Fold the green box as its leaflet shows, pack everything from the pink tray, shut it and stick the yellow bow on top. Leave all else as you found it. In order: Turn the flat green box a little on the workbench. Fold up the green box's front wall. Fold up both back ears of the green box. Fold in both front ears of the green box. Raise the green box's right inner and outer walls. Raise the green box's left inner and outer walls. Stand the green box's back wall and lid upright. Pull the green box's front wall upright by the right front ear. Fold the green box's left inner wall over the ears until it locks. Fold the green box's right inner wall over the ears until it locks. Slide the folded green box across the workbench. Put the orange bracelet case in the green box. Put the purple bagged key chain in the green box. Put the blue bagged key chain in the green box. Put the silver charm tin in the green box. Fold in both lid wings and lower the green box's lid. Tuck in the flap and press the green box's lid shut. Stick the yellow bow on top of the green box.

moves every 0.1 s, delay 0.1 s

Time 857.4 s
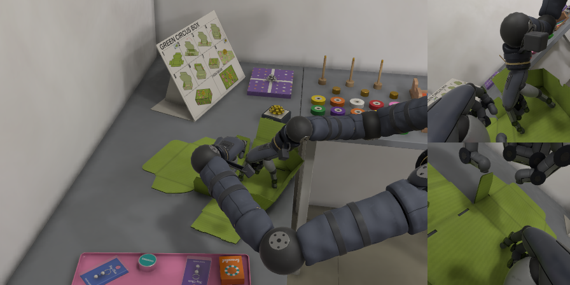C532 R532736570499600500405499532061t513494624i514596626m506544573r490541565l479539558e620709607 L517711555515588545460547421016t517475606i517431607m506457573r490459565l479461558e535689448

L510513524506500497500t500501500i500500501m500500501
L505510515t500497499i500503499m500500499r500500499l500500499
L501504506501500499500t500501500i500501500m500501500r500501500l500501500
Lt501497499i501505498m500500499r500500498l500500499
Lt501500501i500499501m500500501r500500501l500500501
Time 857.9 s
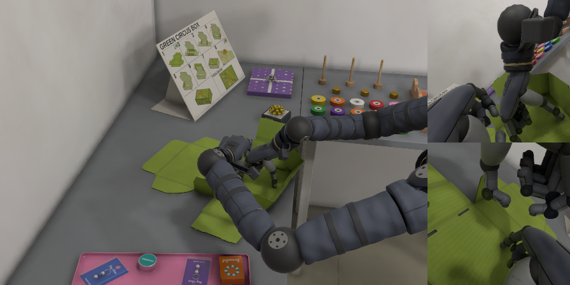C532 R532736570499600500405499532061t513494624i514596626m506544573r490541565l479539558e620709607 L521714563519585550462553424012t517473606i518435607m506457574r490460566l479461559e536694453

L497499498499500500500t500504501i499494501
L489485484494499503500r500500501
L480471469488499507500t499503500i499496500
L474471458487499507500t499506500i499494500
L472481454488499506500t499504500i499496500e496471476
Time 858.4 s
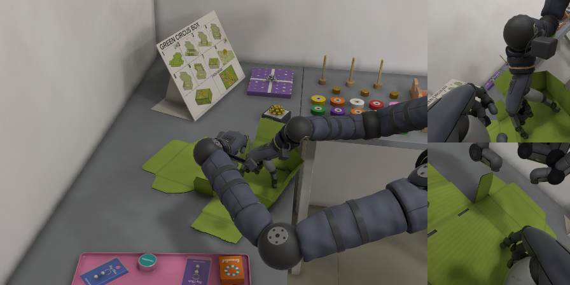C532 R532736570499600500405499532061t514494624i514596626m506544573r490541565l479539558e620709607 L515705551511592539459540418019t517477606i517429608m506456574r490460566l479461560e534685447

L470491450489499505500t498507501i499493500e500477474
L471496452491499504500t499504500e502484477
L481501470494499502500e502492486
L492502490498500501500
L497502501
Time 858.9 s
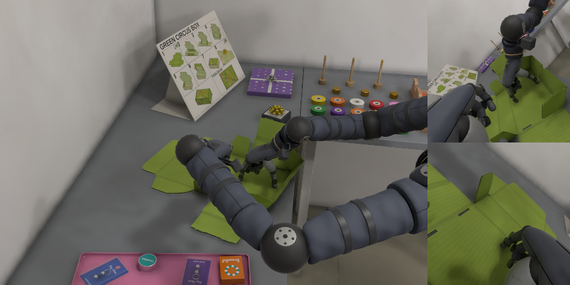C532 R532736570499600500405499532061t513494624i514596626m506544573r490541565l479539558e620709607 L504702531504596527458527413029t516483607i516422608m506456574r490460566l479461560e534677437

hold
L497501499
L488502485
L480505472
L480516472499500500500
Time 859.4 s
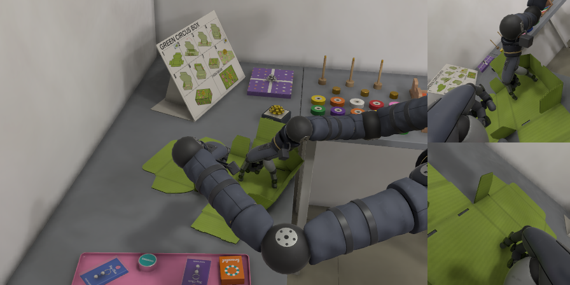C532 R532736570499600500405499532061t514494624i514596626m506544573r490541565l479539558e620709607 L501702527504596527458526413029t516483607i516422608m506456574r490460566l479461560e534677436

L485528480
L491539489498500500500
L494545494498500501500e504513498
L495548496498500501500e503513501
L495548496498500501500e503513502
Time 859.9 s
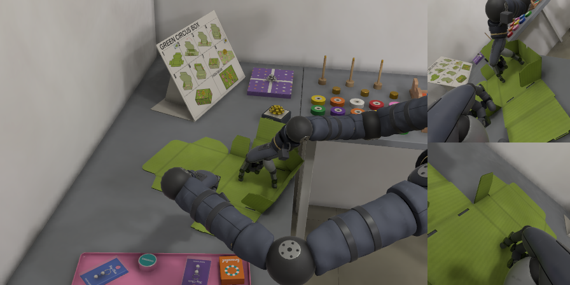C532 R532736570499600500405499532061t513494624i514596626m506544573r490541565l479539558e621709607 L496722518503597525458524412029t516483607i516422608m506456574r490460566l479461560e537683433

L496546497
L498542499498500501500
L502530506
L506518512
L506508512
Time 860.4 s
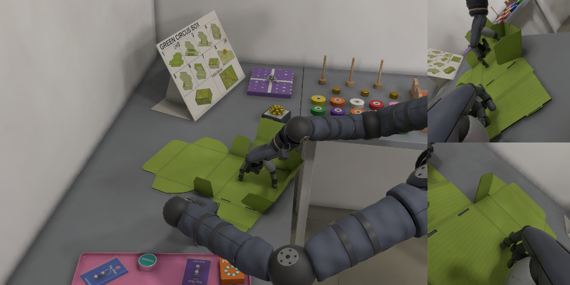C532 R532736570499600500405499532061t513494624i514596626m506544573r490541565l479539558e620709607 L496739519502597523458521412029t516483607i516422608m506456574r490460566l479461560e538689435

L504504510
L504504510t501501500
L504503509500500499500
L502498507
L502491505
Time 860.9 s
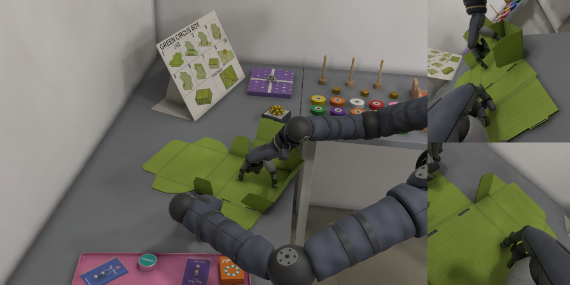C532 R532736570499600500405499532061t513494624i514596626m506544573r490541565l479539558e620709607 L499740522502598522458520412031t515486607i516422608m506456574r490460566l479461560e538690436

L502483506501500499500
L503478507502500498500
L504475509504501497500t502497499e498493499
L505474511505501496500t501498500e498492499
L506474513506501496500t501495499i500502499m500500499r500500499l500500499
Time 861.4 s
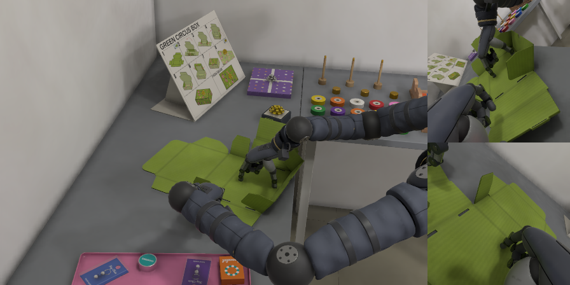C532 R532736570499600500405499532061t513494624i514596626m506544573r490541565l479539558e620709607 L500729524504597526458525413031t516486607i516422608m506456574r490460566l479461560e538688436

L507475515507501496500t500495499i500504499m500500497r500500497l500500497
L508476517508501496500l501500497
L509477518508501495500t501494499i501504499m500500497r500500497
L509481519507501495500t501499499i500499500m500500502r500500502l500500502
L508485518505501497500t501499500m500500503l500500502
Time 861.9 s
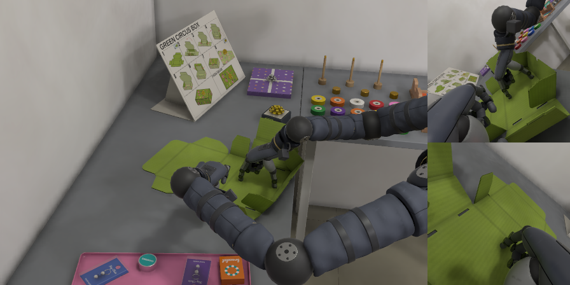C532 R532736570499600500405499532061t513494624i514596626m506544573r490541565l479539558e621709607 L505715533512591539459540418025t516482606i517427607m506456571r490460563l479461557e537687437

L505492512503500498500
Ll500500501
hold
L498502501t501500500
L499502503t501499500
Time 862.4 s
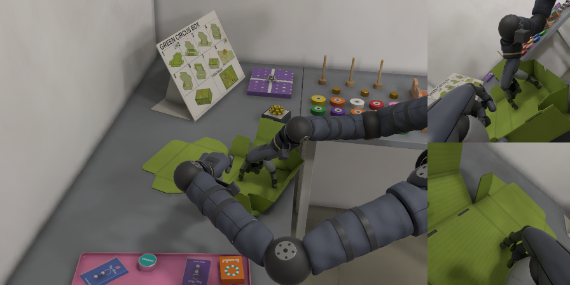C532 R532736570499600500405499532061t513494624i514596626m506544573r490541565l479539558e621709607 L507712536513590541460543419027t516482607i516424607m506456574r490460566l479461560e536687438

L502500510t500497500i500503500m500500499r500500499l500500499
L506498518501500499500t500494499i500505499m500500497r500500497l501500497
L510497525t500491498i501508498e497499511
L512498528501500499500t501493499i501505499m500500497r500500497l501499497e496499514
L513500529501500499500m500500497r500500497l501500497e497501515
